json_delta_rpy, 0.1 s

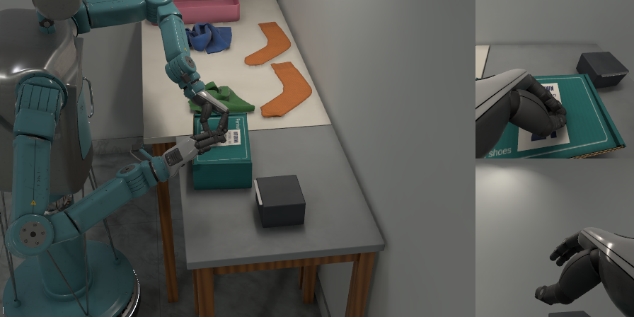R 493 -244 193, 82 53 -24, 48 -40 78, 51, tips 15 14 125, 21 80 126, 4 80 125. L 510 -99 104, -14 -70 -70, -97 -4 24, 0, tips 15 -37 123, 21 -48 125, 5 -45 122. Base. Camera 387 -1530 1119, 10 79 -60, 99 -13 0

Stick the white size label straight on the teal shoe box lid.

{"right": {"grip": 0.54}, "left": {"position": {"x": -6.3, "y": -0.2, "z": -0.4}}}
